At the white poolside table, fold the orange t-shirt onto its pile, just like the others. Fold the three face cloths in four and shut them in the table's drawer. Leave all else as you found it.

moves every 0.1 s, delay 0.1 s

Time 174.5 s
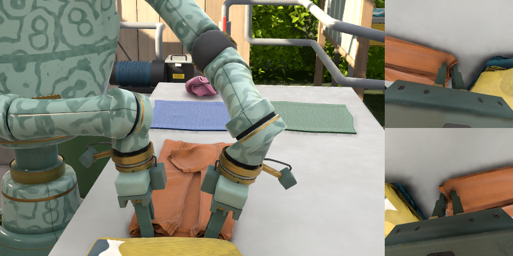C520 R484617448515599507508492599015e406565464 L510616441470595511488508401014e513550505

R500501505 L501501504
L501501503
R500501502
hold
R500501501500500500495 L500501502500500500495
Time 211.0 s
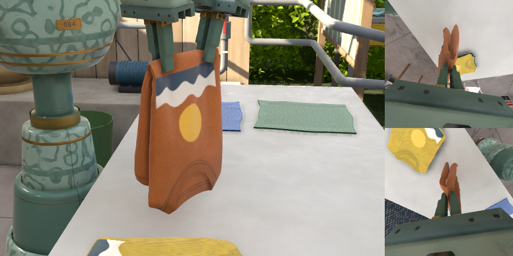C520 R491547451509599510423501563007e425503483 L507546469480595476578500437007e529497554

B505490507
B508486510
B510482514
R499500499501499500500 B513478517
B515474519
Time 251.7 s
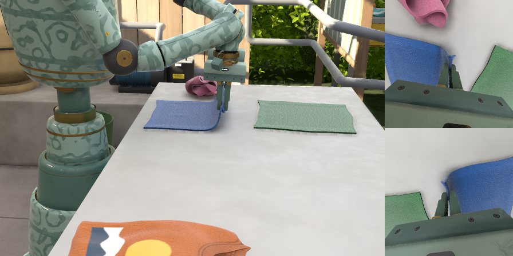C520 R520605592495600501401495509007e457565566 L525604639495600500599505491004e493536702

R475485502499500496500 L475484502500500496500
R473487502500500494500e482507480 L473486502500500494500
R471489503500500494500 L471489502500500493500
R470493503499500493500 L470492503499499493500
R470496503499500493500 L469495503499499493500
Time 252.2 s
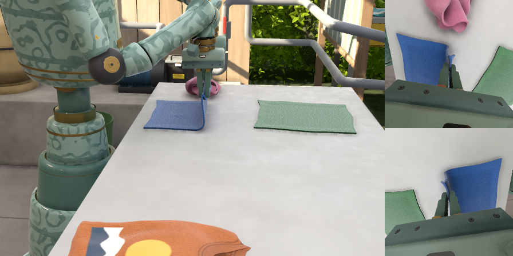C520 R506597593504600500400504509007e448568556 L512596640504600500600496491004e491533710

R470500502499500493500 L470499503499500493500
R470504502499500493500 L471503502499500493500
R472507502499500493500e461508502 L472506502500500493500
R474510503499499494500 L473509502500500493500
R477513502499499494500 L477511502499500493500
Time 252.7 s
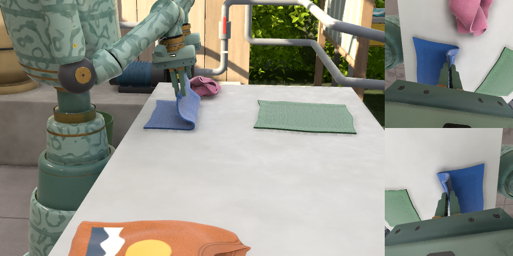C520 R491597594517599499402517509007e429574555 L496596641517599498598483492004e488536714

R480515502499500493500 L480514502499500493500
R483516502499500493500 L483516501499500493500
R486517501499500494500 L485517500499500493500
R489518500499500494500 L489517501500500494500
R492518500499500494500 L492517501500500494500
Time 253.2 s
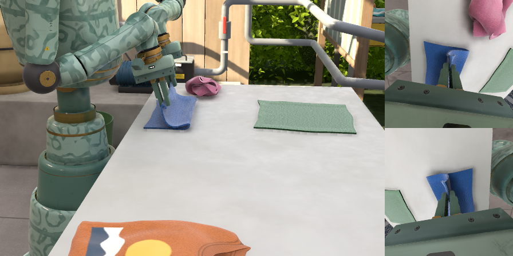C520 R481605595529596498405529508007e407574559 L486604642529596497595471492004e482544714

R495518501499500494500e481496497 L495517500499500494500
R497516501499500495500 L497516500499500495500
R498510500500500497500 L499510501
hold
L500500500
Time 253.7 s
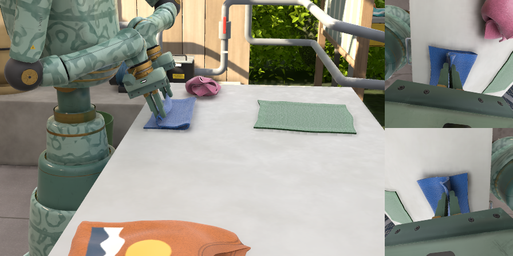C520 R478613595537593497408537508007e398572558 L483612642537593496592463492004e477549714

hold
hold
R499501500500500500505 L500500500500500499510
R499502500500500500516 L500501501500500500518
L499501501
R498500500500500501500 L498501501
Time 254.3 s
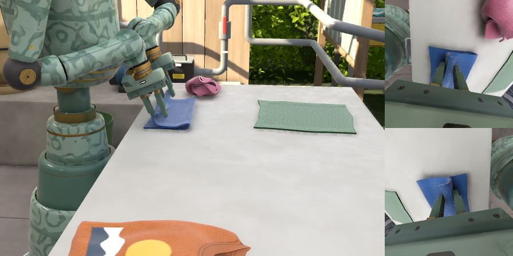C520 R478614595538593497408538509023e397572558 L483612642537593496592463492022e477549714

R495500501500500503500 L495500501500500502500
R492500501500500505500 L491500501501500504500
R490500501501500506500 L490500501501500506500
R490500501501500506500 L490500500500500506500
R490500501501500506500 L490499501500500506500
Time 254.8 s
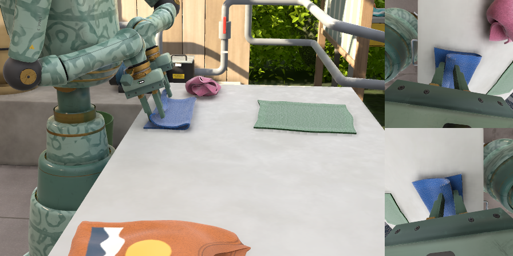C520 R475614595532595497406532509023e398572558 L480613643532595497594468491022e477549714

R490499501500500506500 L490499501501500506500
R490499501500500506500 L490500501501500506500
R491498501501500506503 L490499501501500506504
R493493500501500507500 L493493501501500507500
R496486499500500508505e519503493 L496486501501500508504
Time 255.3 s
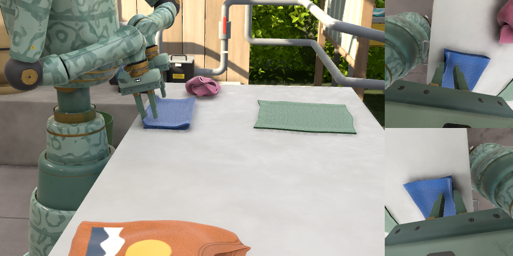C520 R470614596521598498403521509026e398572558 L475613643522598498597478491026e477549714

R498482498501500508500e525504490 L498482501501500508500
R499481497501500508500 L499483502501501508500
R502479493501500506500 L501485502501505505500
R507478487 L503487502500510503503
R512478480500501502500 L505488502500513502500
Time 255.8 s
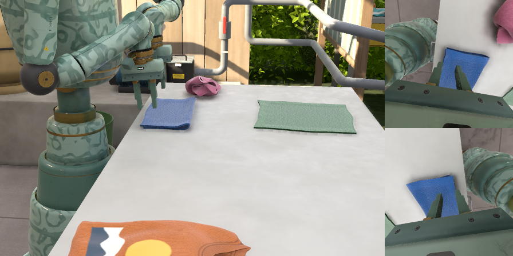C520 R469605594509600500401509509031e410574553 L474604644509600499599491489030e481544715

R516480475500501502504 L507487502501514501503
R521482471500500502500e535488463 L509486502501516501500
R523485469500500502500e530486465 L510486503501517501500
R525488467500500502500 L512486504501518502500
R525491467500500502503 L513488504501518502505
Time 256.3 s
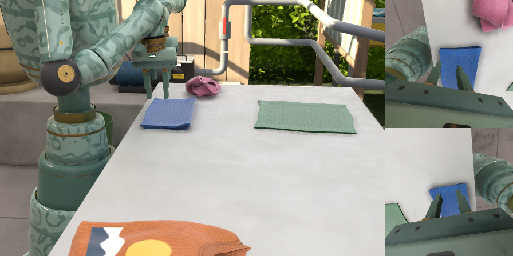C520 R478595581505600500401505509035e427569536 L478597645506600498592494462036e485538718

R525492467500500502500 L515490503501517501500
R525494467500500502500 L516493503501517501500
R525496468500500502500 L516495503501516502500
R523497471 L515497503501515501503
R520498474500500501500 L514500502501514501500
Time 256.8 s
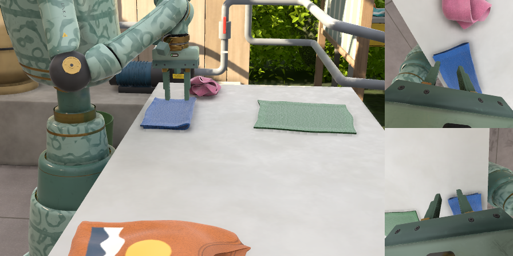C520 R492592564501600500400501509038e435565529 L486593647502600499576498435041e488532720

R517499477500500501503 L512501502501512501500
R511499486 L507501501
L502500501500502500500
hold
hold
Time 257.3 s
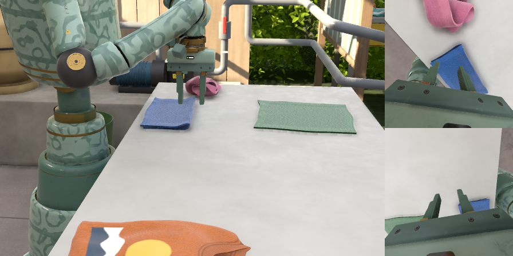C520 R500591555500600500400500509041e439563528 L491593648500600500564500423044e488530720

hold
hold
L498503500499505500500
L497507500498509499500
L497510501498512499500
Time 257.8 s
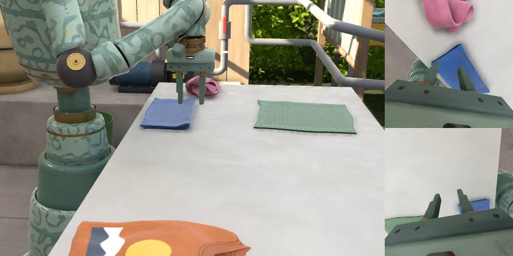C520 R500591555500600500400500509041e438563528 L490594648500600499561499420044e488531720

L497511501498513499500
L498512501498514499500
L498513500498515499497
L498513500497516499500
L497514500497517499500
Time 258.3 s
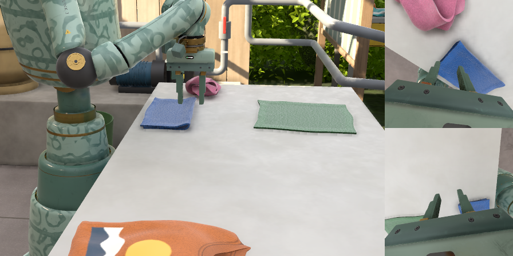C520 R499591555500600500400500509041e438563528 L489600648501600495538495408041e484535722

L498514501497517499500
L498514500497517499500
L499514500497517499500
L498514500498517499500
L499514500498516499500
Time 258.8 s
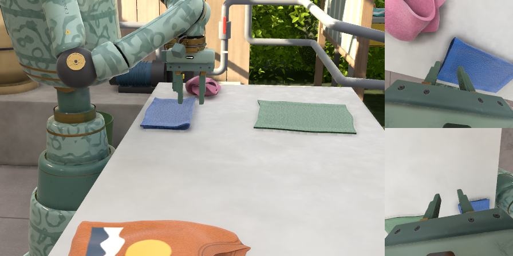C520 R499591555500600500400500509041e438563528 L488608648500600490508490401041e481538724

L499513500497514499500
L499512500498508500500
L499511500
L499511499
L499509499
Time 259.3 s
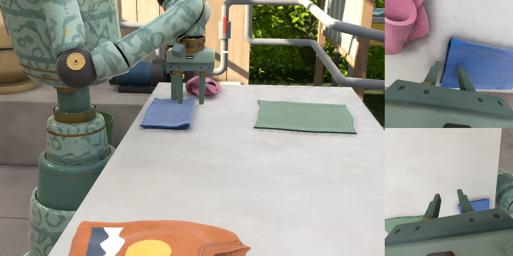C520 R499591555500600500400500509041e438563528 L488615648498599488491488401041e479540724

L500505500
hold
hold
L500501499
L500502499
L499503498
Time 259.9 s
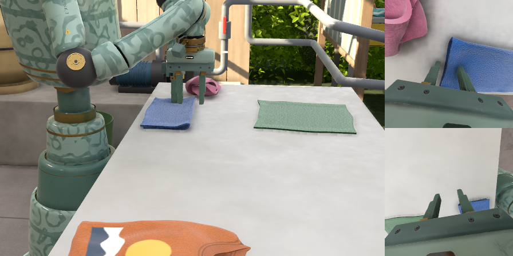C520 R499591555500600500400500509041e438563528 L488617648499599488491487401041e478542723

L499503498
hold
hold
L499503497500500500497
L499503496
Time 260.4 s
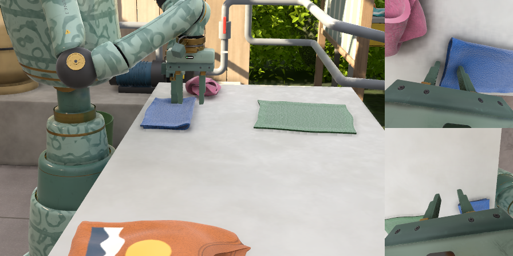C520 R499591555500600500400500509041e438563528 L488617648499599488492488401042e478542723

L499503495499500500494
L499502495499500500488
R500500500 L499502496
L499502497500500500491
L499502497
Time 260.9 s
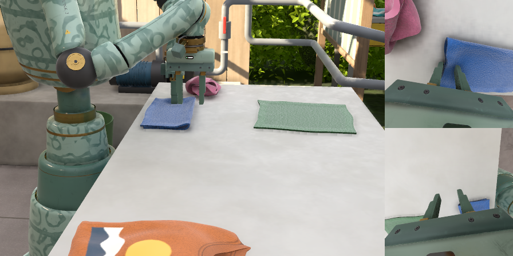C520 R499591555500600500400500509041e438563528 L488617645499599487492487401022e479543722

L499502497501500500492
L499502497
L500503497500500500495
L500503497
L499502497500500500495
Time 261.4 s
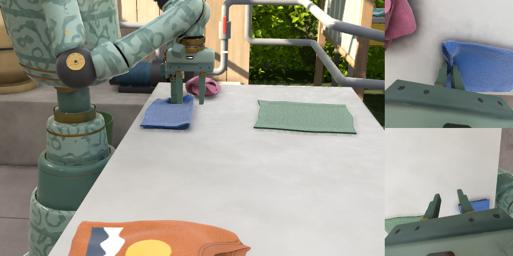C520 R499591555500600500400500509041e438563528 L488617644499599487492487401011e479543720

L499502498501500501495
L499503499
hold
hold
L499495499
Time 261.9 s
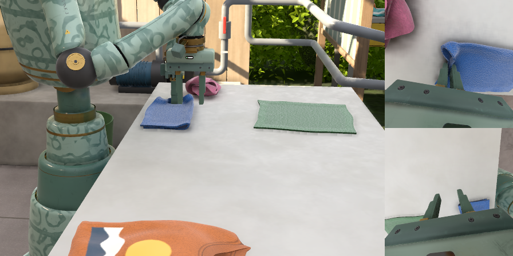C520 R499591555500600500400500509041e438563528 L488617643499599488492488401007e480543719

L499488498
L500483496
L499479494
L499478491
L499478489
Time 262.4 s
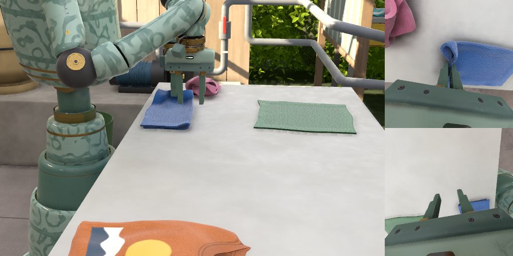C520 R499591555500600500400500509041e438563528 L487609641499599488492488401006e482541719

L499478486503500499500
L498479482506501499500
L497481478507500499500
L498483477507500500500
L497485475507500500500
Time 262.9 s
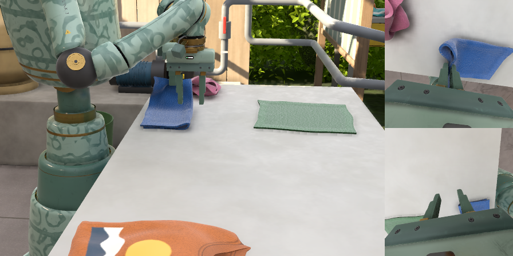C520 R499591555500600500400500509041e438563528 L487598632500600496492496400006e491536708

L497487473507500500500
L497490471508500499500e510492454
L496494471508501499490
L496498471507501499500
L497501472507500499500
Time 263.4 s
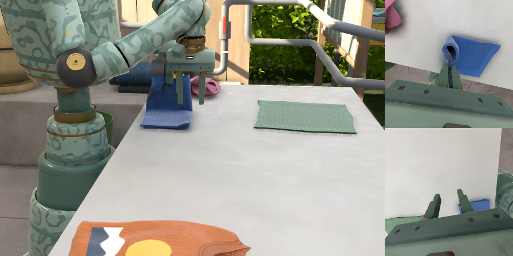C520 R500591555500600500400500509041e438563528 L485593617501599510491510401005e497531685

L497505473507500500500
L497508475507500500500
L497511478507500499500
L497513481507500499500
L497515485506500499500
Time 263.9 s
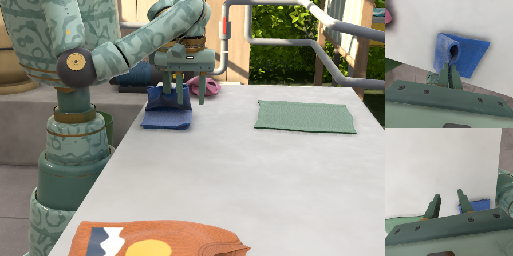C520 R500591555500600500400500509041e438563528 L484597604502597524491524403005e494530663

L498517487506500499500
L499518490506500499500
L499518493505500499500
L499517496505500499500
L499516498505500499500
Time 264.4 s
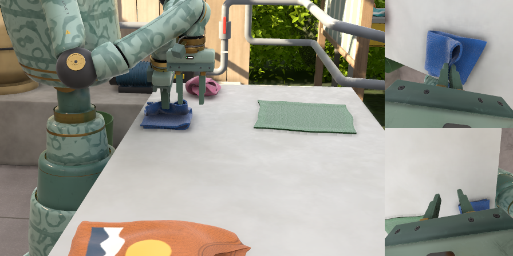C520 R499591555500600500400500509041e438563528 L484607598503594534492534406005e486534650

L499510499
hold
hold
hold
L500500498498500500500
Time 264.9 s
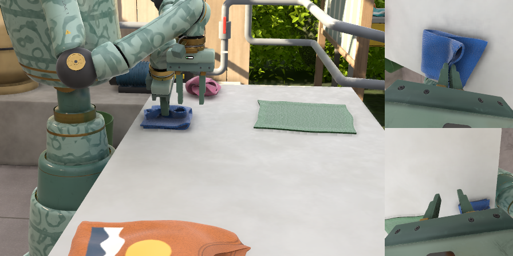C520 R499591555500600500400500509041e438563528 L484610598503593537492537408005e482536646

L499500495496500501500
L499501494496500501500
L499501494496500500500
L499501494495500500500
L499500494495500500510
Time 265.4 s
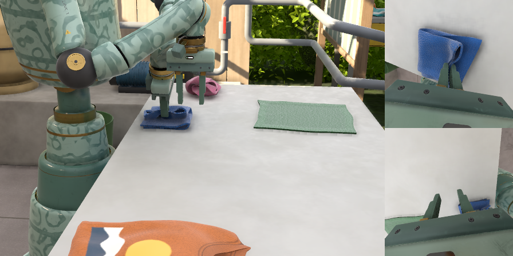C520 R499591555500600500400500509041e438563528 L484611595503595531492531405005e483537647

L500500496496500501507
L500499498497500501509
L499499499497500500500
L499499498497500500500
L499500495496500500500
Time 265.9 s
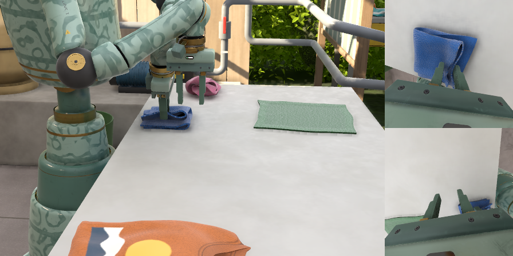C520 R499591555500600500400500509041e438563528 L483611593502597524491525403024e484537649

L500500492495500500500
L499499491495500501500
L499499490494500501500
L499499490494500500500
L499500491494500500500
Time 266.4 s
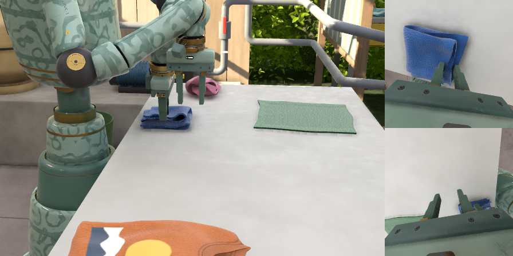C520 R499591555500600500400500509041e438563528 L483611589501599515491515402024e484538650

L498500491494500501500
L499498491494500501503
L500492493494499501500
L501485496495499500503
L501481498495500500500
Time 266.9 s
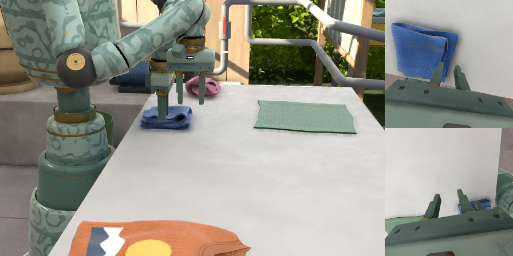C520 R499591555500600500400500509041e438563528 L483609584500600505492505400030e484539652

L501480499496500500500
L504481503497495500500
L507481508499490500500
L511482515500487501500
L514484519501486501504
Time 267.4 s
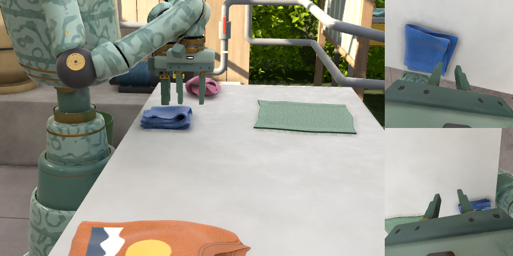C520 R499591555500600500400500509041e438563528 L485598586500600499501499400030e490535657

L516486522501484500500
L518488524500483500500
L519491526500483500500
L519493527501483500503
L519494527501483500500
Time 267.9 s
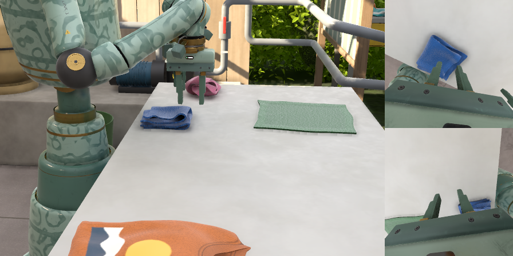C520 R499591555500600500400500509041e438563528 L494592599500600499531499405037e496530670

L520496527501483500500
L518498526500484501500
L517498524500485501503
L516499522500486500500
L513499519501488500500
